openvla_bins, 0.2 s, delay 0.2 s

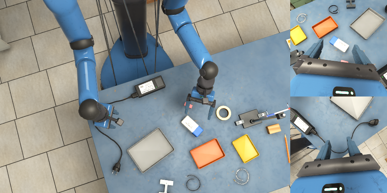R -139 102 1139, 27 25 93, -21 96 -19, 52. L 241 76 1185, -8 81 57, -95 -24 22, 94. Base. Camera 1339, -1 -18 -98

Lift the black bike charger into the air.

132 114 136 129 139 108 140 101 118 138 134 131 156 255 128 128 128
